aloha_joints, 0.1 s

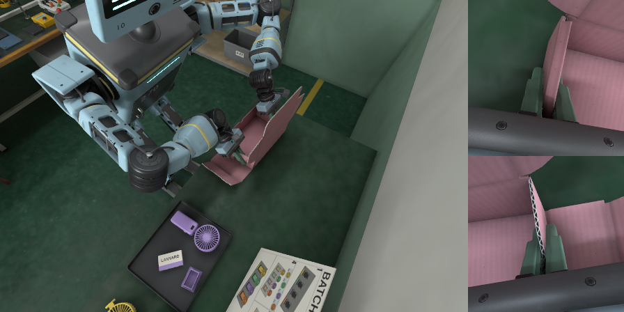R joints 121 15 -111 112 -140 81 -70, 528 -23 810, 67 0 -74, -1 -100 -1, 3. L joints 127 50 -113 120 51 -62 78, 542 221 813, 51 -4 -86, -8 -100 0, 9. Torso joints 349. Base. Camera 723 -425 1596, -26 44 -86, 84 55 2
[2.209, 0.879, -1.978, 2.090, 0.899, -1.078, 1.364, 0.08, 2.111, 0.268, -1.934, 1.961, -2.451, 1.419, -1.229, 0.02, 0.349, 0.000, 0.000, 0.000]

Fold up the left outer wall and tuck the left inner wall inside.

[2.173, 0.882, -1.984, 2.083, 0.853, -1.053, 1.375, 0.06, 2.094, 0.228, -1.932, 1.919, -2.445, 1.455, -1.199, 0.04, 0.349, 0.000, 0.000, 0.000]
